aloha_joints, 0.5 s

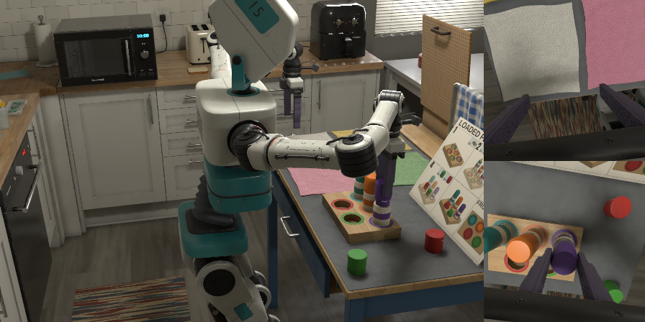R joints 109 52 -95 108 -76 95 -124, 430 -234 1010, 0 0 -100, 1 -100 0, 45. L joints -1 109 16 128 114 -89 41, 310 349 1020, 0 0 -100, 0 -100 0, 128. Torso joints 345. Base. Camera -201 -1597 1776, 14 90 -42, 98 -17 -3
[-0.019, 1.905, 0.273, 2.241, 1.986, -1.552, 0.716, 1.00, 1.896, 0.900, -1.659, 1.882, -1.331, 1.666, -2.164, 0.35, 0.345, 0.000, 0.000, 0.000]

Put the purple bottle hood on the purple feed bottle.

[-0.019, 1.905, 0.273, 2.241, 1.986, -1.552, 0.716, 1.00, 1.871, 0.906, -1.668, 1.895, -1.355, 1.643, -2.160, 0.31, 0.345, 0.000, 0.000, 0.000]
